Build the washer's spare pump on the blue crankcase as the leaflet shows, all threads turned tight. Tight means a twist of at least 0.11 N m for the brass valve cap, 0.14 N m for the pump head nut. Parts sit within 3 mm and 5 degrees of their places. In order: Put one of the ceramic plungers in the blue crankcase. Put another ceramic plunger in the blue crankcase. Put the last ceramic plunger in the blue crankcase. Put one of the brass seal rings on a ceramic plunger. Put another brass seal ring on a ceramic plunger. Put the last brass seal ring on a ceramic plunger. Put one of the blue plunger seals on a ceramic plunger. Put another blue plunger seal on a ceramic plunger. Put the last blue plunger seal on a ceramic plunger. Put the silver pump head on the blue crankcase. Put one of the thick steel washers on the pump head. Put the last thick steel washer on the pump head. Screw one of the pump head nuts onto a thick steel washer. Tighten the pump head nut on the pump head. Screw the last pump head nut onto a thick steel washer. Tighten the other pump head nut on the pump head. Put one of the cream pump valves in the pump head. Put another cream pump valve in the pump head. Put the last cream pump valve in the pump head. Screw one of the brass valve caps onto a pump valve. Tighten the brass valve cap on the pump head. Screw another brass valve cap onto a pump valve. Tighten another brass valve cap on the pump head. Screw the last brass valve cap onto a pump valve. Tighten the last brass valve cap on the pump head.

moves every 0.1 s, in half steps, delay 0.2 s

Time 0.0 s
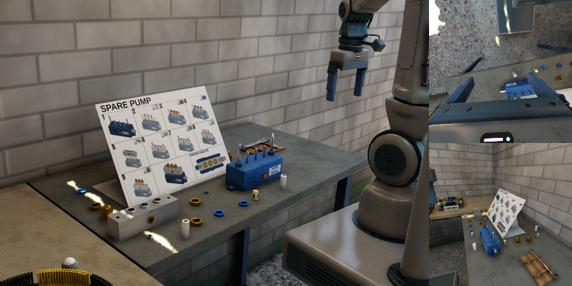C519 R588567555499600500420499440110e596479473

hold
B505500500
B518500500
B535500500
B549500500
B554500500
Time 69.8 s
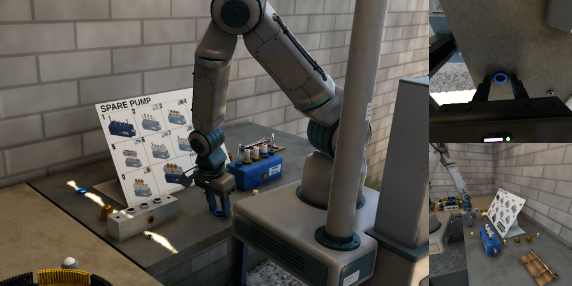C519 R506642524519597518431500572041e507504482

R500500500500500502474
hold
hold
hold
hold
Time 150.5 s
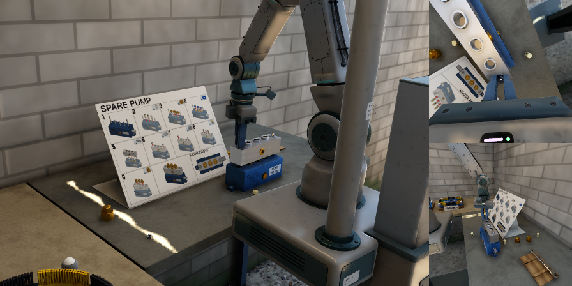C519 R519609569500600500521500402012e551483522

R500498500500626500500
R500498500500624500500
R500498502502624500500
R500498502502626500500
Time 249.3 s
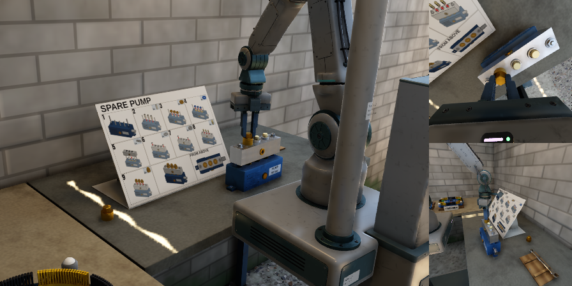C519 R526603575500600500597500525019e557482522

R500500500500590500500
R500500500500614500500
R500500500500622500500
R500500500500628500500
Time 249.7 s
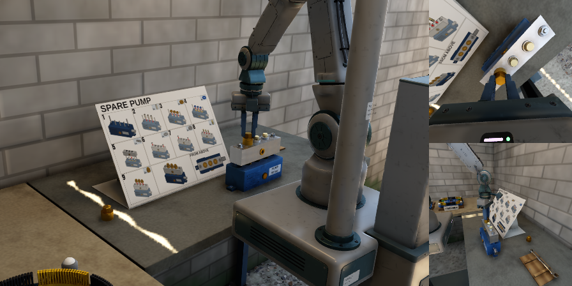C519 R526603575500600500600500493019e556482522

R500500500500628500500
R500500500502628500500
R500500500502628500500
R500500500502628500500
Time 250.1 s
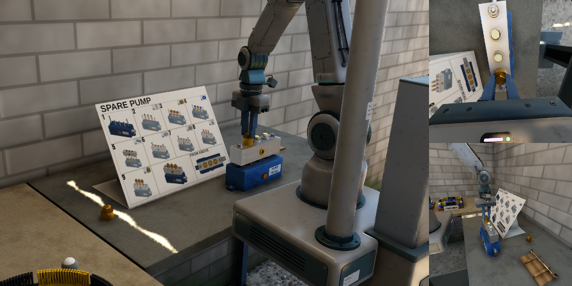C519 R526603575500600500560500420019e554482521

R500500500502628502500
R500498500502628502500
R500498500502628502500
R500498500502630500500e484502491
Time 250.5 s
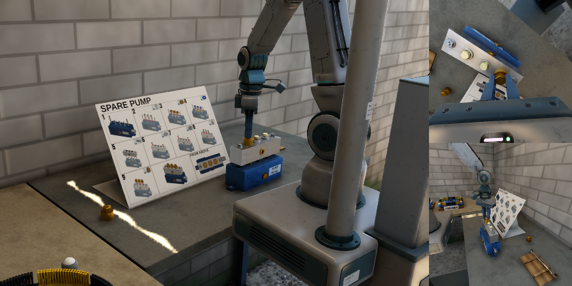C519 R526603575500600500477500403019e553482520

R500498500502630500500
R500498500502628500500
R500498500502628502500
R500498500502628502500
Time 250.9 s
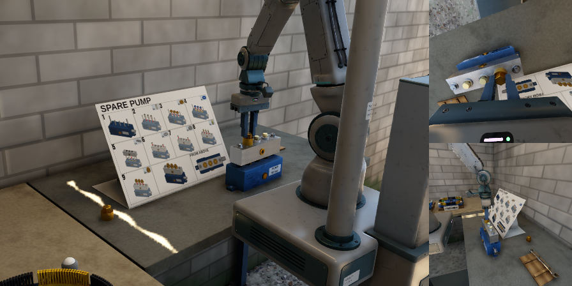C519 R526603575500600500410500457019e550483518

R500498500502628500500
R500498500502628500500
R500498500502628502500
R500498500502628502500
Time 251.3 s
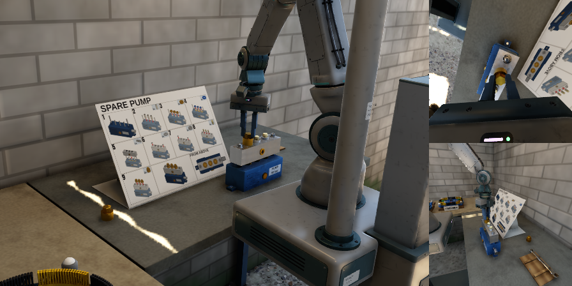C519 R526604575500600500409500541019e547483517

R500498500502628502500e475504485
R500498500502628502500
R500496500502626500500
R500496500502620500500
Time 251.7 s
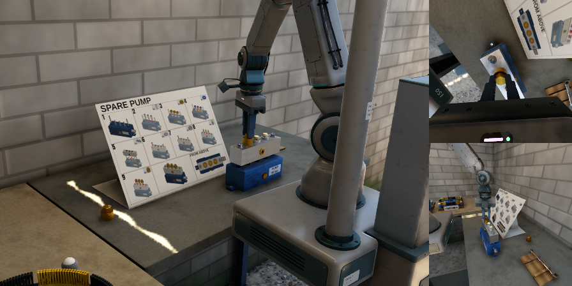C519 R526604575500600500474500597019e543484515

R500496500502606500500
R498496500502584500500
R498496500502566500500
R498496500502556500500
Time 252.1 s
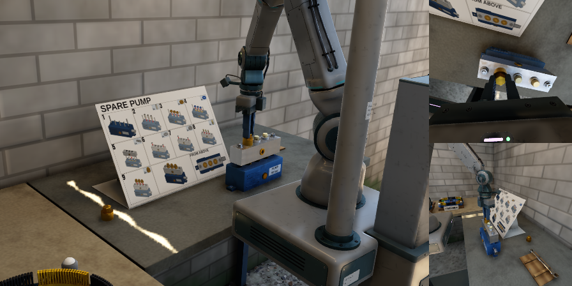C519 R526604575500600499553501585019e537485513

R498496500502552500500
R498496500502550500500
R500496500502548500500
R500496500502548500500e463514478
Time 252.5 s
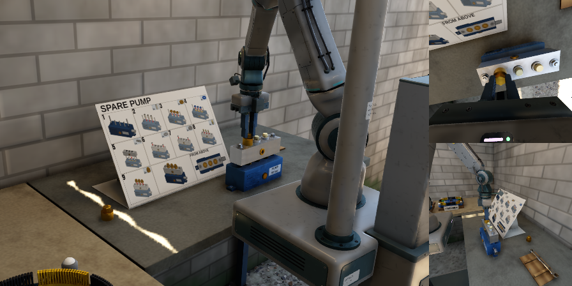C519 R526604575500600499583500556019e533486511

R498494500502542500500e455520474
R498494500502526500500
hold
hold
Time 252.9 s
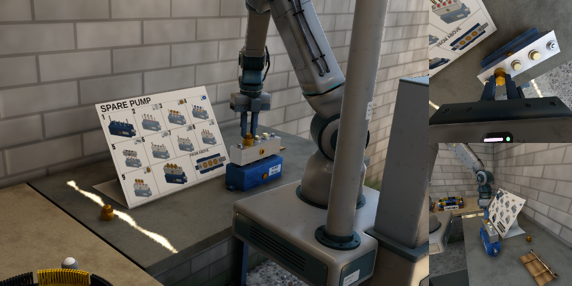C519 R526604575500600499596500527019e527489508

R500500500
hold
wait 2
R500500500500500500511
hold
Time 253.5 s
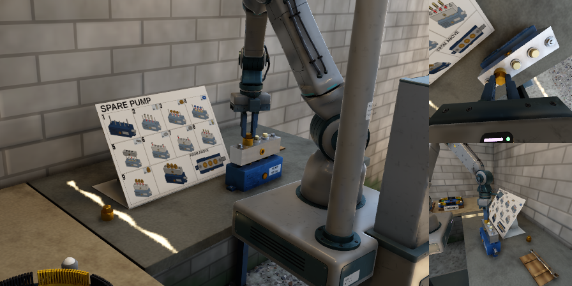C519 R526604575500600500597500523019e525490507

hold
hold
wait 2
R500480500e499500484
R502462506e493502474
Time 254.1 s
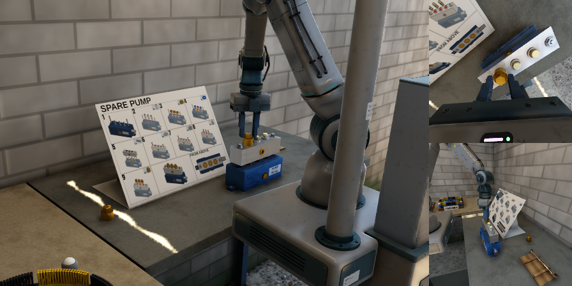C519 R526604575500600500597500523030e525490507

R511462526502496500500e475512489
R522480549500486500500e473518527
R534506577500458498500e487516571
R540524590498430498500e511512602
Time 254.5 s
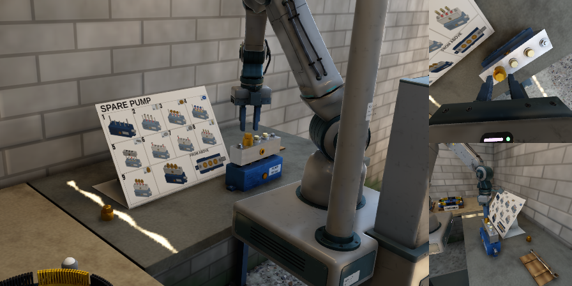C519 R526599577500600500597500524030e524491504

R538532586498410500500e525508605
R528532577498402500500e528510591
R517528565500400500500e523512575
R511526560500400500500
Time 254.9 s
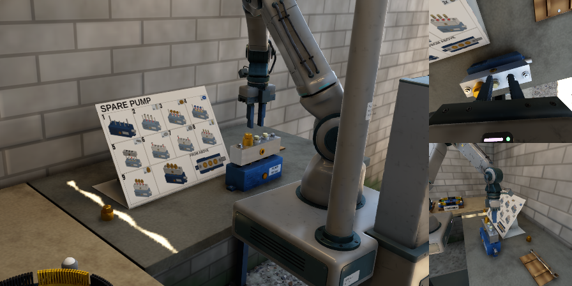C519 R533602593500600499580500561030e524494521

R505526556500400500500
R501526554500400500503
R494526552500400500500
R490524551500400500500
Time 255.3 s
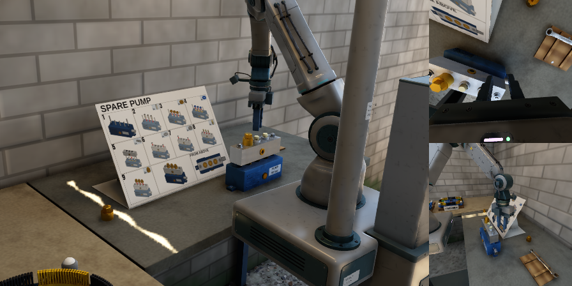C519 R535607606500600500523500597030e528497536

R486526547500400500500
R482524547500400500500
R478526545500400500500
R474524543500400500500
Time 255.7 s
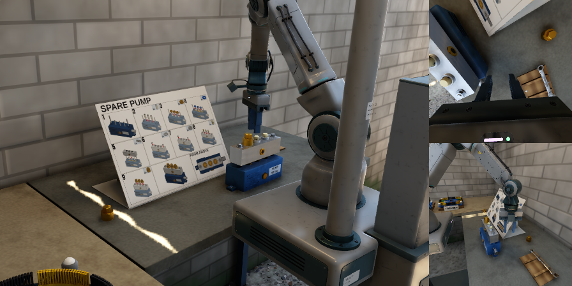C519 R533612616500600500456500590033e532500546

R468526542500400500500
R464524542500400500500
R460526542498400500500
R456526542500402500500
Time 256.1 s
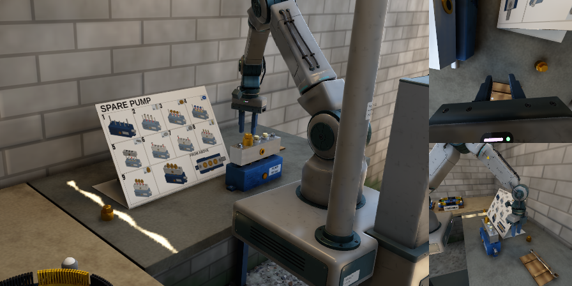C519 R528617625500600500409500541033e534505555

R446530543500402500500
R436532543500404500500
R426534545500416498500
R428532543500434500500
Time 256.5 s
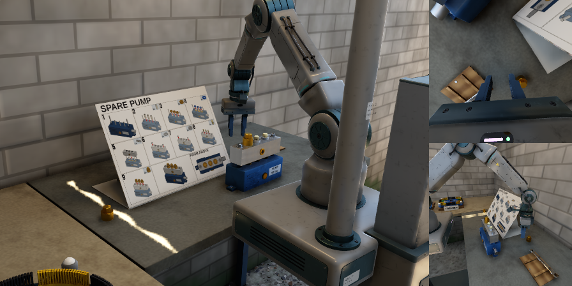C519 R519622633500600500404500474033e536513564

R439526533500460500500
R461516522500482500500
R480508511
R492502502
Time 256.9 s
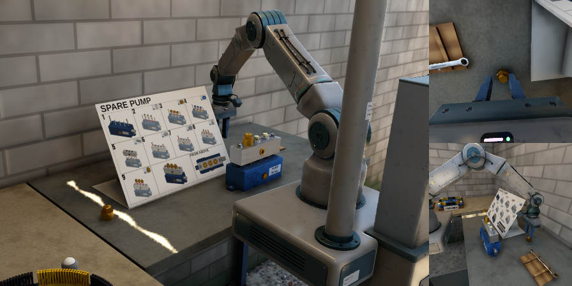C519 R505629641500600500426500432033e533525571

hold
hold
hold
R502514500
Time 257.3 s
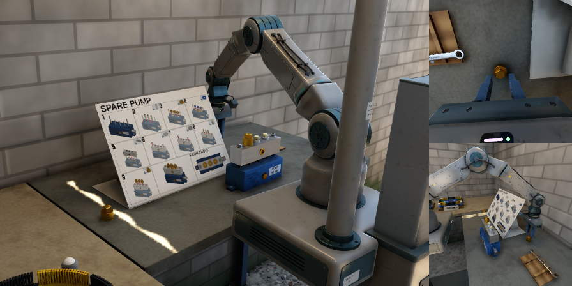C519 R503630642500600500428500431033e531527572

R502526500
R502534498500502500500
R500526500
R502518498
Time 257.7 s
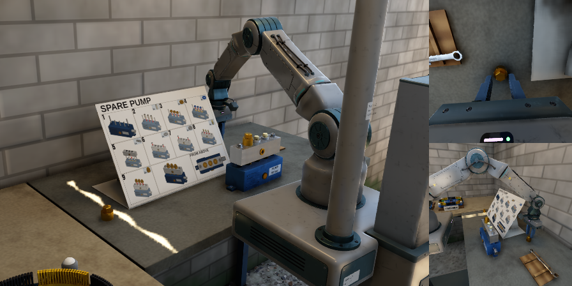C519 R503633642500600500427500431033e531528573

hold
R500502500
hold
R500500500500500500480
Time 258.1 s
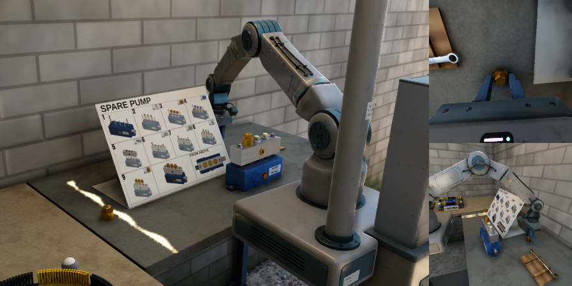C519 R503636642500600500427500432033e531530574

hold
R500500500
hold
R500500500500500500492
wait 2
R514490491500498500500e501482488
R531478483500490500500
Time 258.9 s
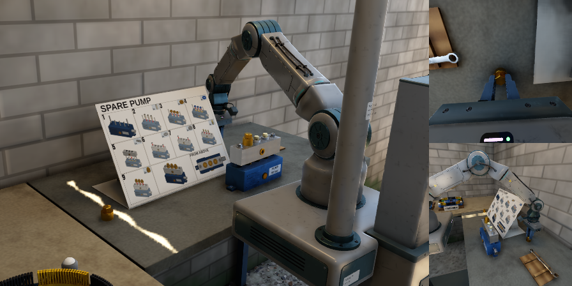C519 R503636642500600500427500432019e531530574

R553456468500468500500
R568444459500444500500
R572440453500422500500
R566444453498410500500
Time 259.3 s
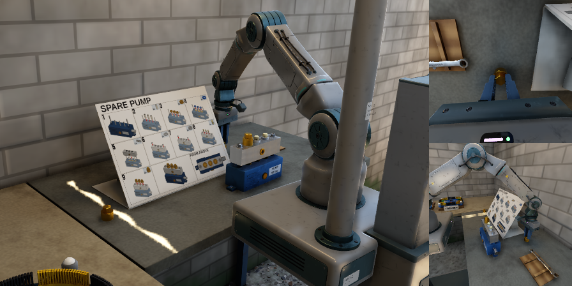C519 R510631638500600500437500422019e534524571

R556450455498404500500
R548454460498404498500
R542458460500404498500
R538458458498404500500
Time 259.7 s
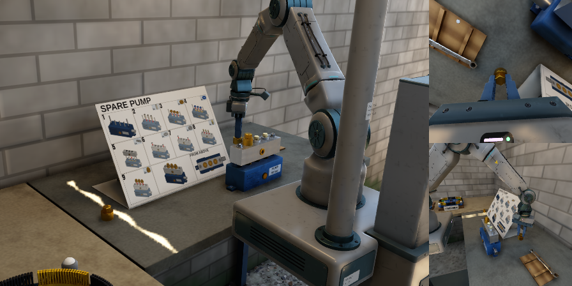C519 R523620629499600500494500400019e547509565

R536460456498402500500
R536458456498402500500
R532458452500404500500
R530456451500404500500
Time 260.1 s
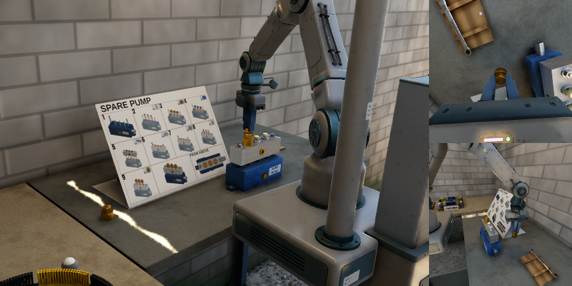C519 R531612621500600500557500418019e559501559

R525456443500404500500
R521452437498404500500
R519448425498406500500
R516446417500414500500
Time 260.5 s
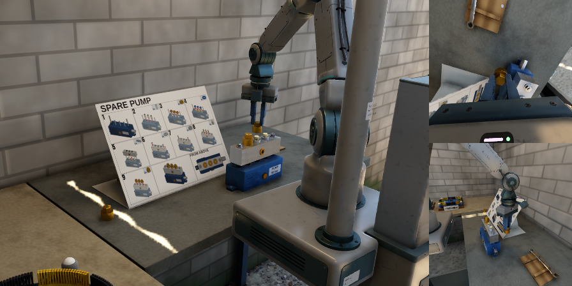C519 R536603610500600501596501471019e568493549

R514454419500436500500
R511468429500462500500
R506490454498484500500
R503506476498494500500
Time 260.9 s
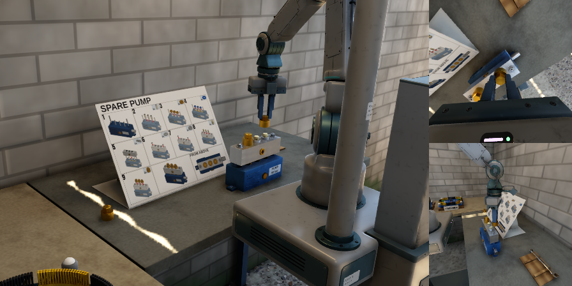C519 R540594594500600501597500523019e572485533

R502510492
hold
hold
hold
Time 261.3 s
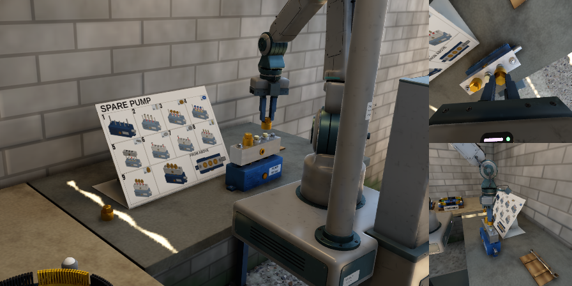C519 R541595590500600500596500527019e572483527

hold
R498512504
R498524504
R498530504
R500528502
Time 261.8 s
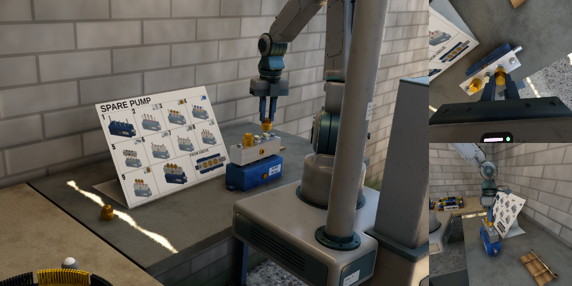C519 R540596590500600500596500527019e572483528

R500524500
R500522500
R500512500
R500504500
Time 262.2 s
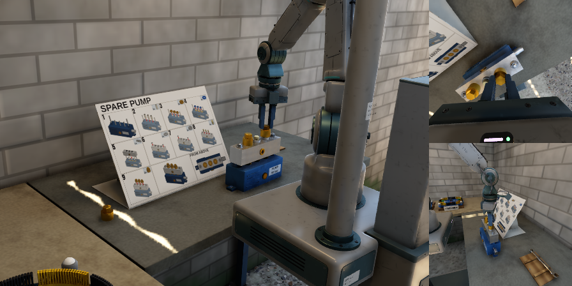C519 R540601590500600500596500527019e573485533

hold
hold
R500502502502540500500
R500504502502580500500
R500504502500610500500
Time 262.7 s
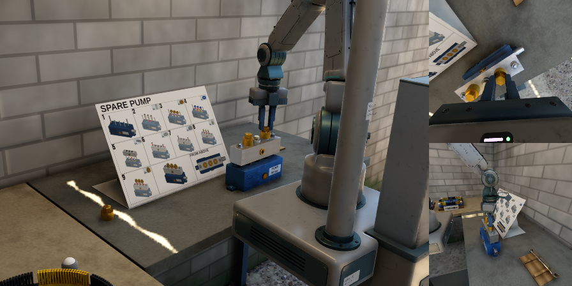C519 R540602590500600500597500526019e573485534

R500504500500620500500
R500504500500626500500
R500504500500628500500
R500504500500628500500
